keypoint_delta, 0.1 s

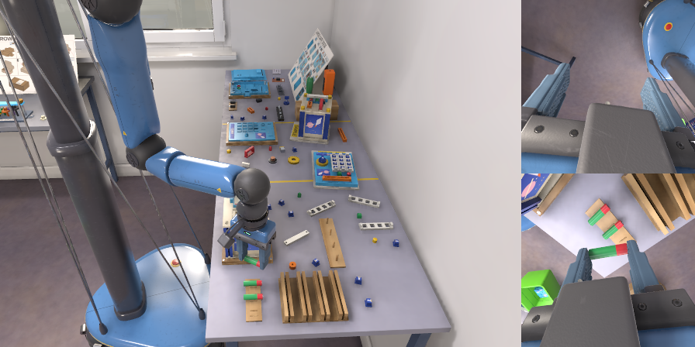R -18 713 605, 0 100 -1, 88 -1 -48, 48. L -501 653 1474, 0 100 0, 30 0 -95, 94. Base. Camera 846, 0 60 80, 100 0 0

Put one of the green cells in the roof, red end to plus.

R500467556521499511479500495 L500500499 B500500500
